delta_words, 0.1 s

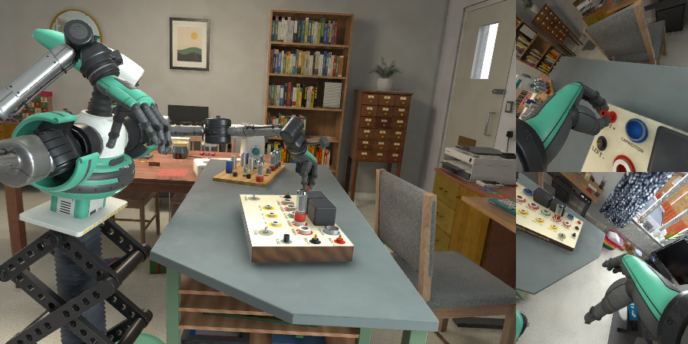R -233 143 754, 1 100 0, 99 -1 -15, 96, tips 15 -12 123, 21 106 124, 4 106 125, -13 107 122, -28 104 102. L 181 343 1223, 0 100 -1, -56 -1 -83, 9, tips 15 -35 124, 23 -59 125, 6 -60 125, -11 -43 56, -22 -42 51. Base. Camera 433, 1 24 97, 100 -5 0

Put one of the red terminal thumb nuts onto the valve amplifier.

R right 0 L left 1 down 6 close 9t503482494i498510497m500508497r500500500l500500500 B500500500
